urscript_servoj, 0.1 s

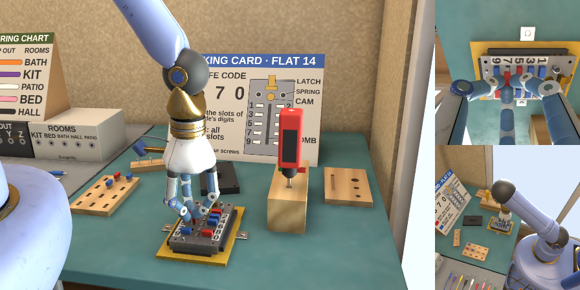R joints -3 50 -42 126 70 35 -63, 357 -191 824, 0 3 -100, 87 -50 -2, 4, tips 0 -12 145, 10 5 146, -7 3 144. Torso joints 583. Base. Camera -249 -402 1197, 90 23 -36, 24 -97 -4
servoj([-0.0568, 0.8717, -0.7399, 2.2022, 1.2152, 0.6112, -1.1071])
rq_move(247)
set_thumb([0.000, -0.012, 0.145])
set_index([0.010, 0.005, 0.146])
set_middle([-0.007, 0.003, 0.144])
set_torso([0.583])
set_base([0.000, 0.000, 0.0000])

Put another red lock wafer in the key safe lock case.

servoj([-0.0565, 0.8752, -0.7396, 2.1974, 1.2102, 0.6159, -1.1038])
rq_move(255)
set_thumb([0.000, -0.003, 0.141])
set_index([0.003, -0.002, 0.141])
set_middle([-0.003, 0.000, 0.142])
